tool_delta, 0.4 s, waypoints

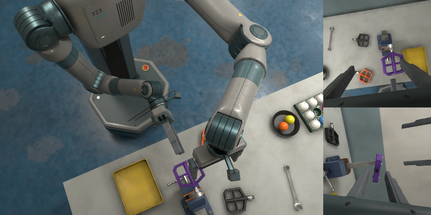R 62 943 147, 40 0 -92, -25 -96 -11, 44. L 160 823 80, 9 98 -20, -92 0 -39, 128. Camera 1196, 0 95 31, 100 0 0

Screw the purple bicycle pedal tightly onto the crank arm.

R501500455500500500526 L500500500501499500500
